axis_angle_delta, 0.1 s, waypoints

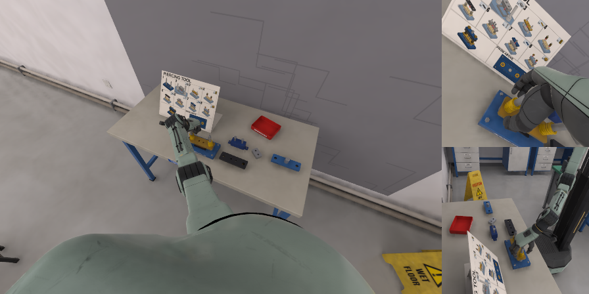R 607 525 891, 0 0 -100, 100 7 0, 58, tips 20 17 149, 31 94 150, 8 95 150, -13 48 79. Base. Camera 94 36 1713, 51 29 -81, 49 -87 0

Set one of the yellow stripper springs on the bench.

position: -0.1 0.0 0.1; gripper: 4.8; thumb: 0.0 0.5 0.0; index: 0.0 -0.6 0.0; middle: 0.0 -0.6 0.0; ring: 0.0 0.0 0.0
base: 0.0 0.0 0.0
